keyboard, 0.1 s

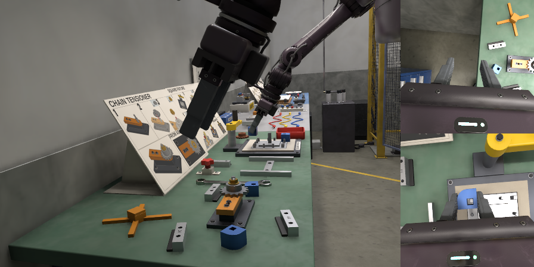R 180 223 1212, -48 86 15, 30 0 95, 33. L -8 66 426, -47 87 15, 31 0 95, 48. Base. Camera 319, -1 18 98, 100 8 0

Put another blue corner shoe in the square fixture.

R> f7 w1 x13
